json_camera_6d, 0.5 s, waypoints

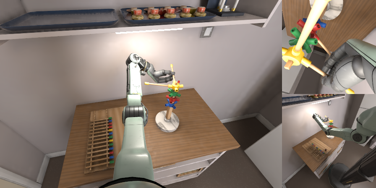R 196 -119 787, 99 -6 -11, 12 59 80, 5, tips 19 42 149, 31 66 150, 8 66 150, -13 51 67. Base. Head -11 43. Camera 821, 0 -73 -68
{"arm": {"position": [0.196, -0.119, 0.787], "rotation": [-0.014, 0.805, -0.593, 0.124, 0.590, 0.798], "gripper": 0.005, "thumb": [0.019, 0.042, 0.149], "index": [0.031, 0.066, 0.150], "middle": [0.008, 0.066, 0.150], "ring": [-0.013, 0.051, 0.067]}, "base": [0.000, 0.000, 0.000], "head": [-0.191, 0.752]}

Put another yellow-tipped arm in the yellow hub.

{"arm": {"position": [0.197, -0.107, 0.778], "rotation": [-0.014, 0.805, -0.593, 0.125, 0.590, 0.798], "gripper": 0.000, "thumb": [0.020, 0.053, 0.145], "index": [0.030, 0.061, 0.148], "middle": [0.007, 0.061, 0.147], "ring": [-0.013, 0.051, 0.068]}, "base": [0.000, 0.000, 0.000], "head": [-0.191, 0.752]}
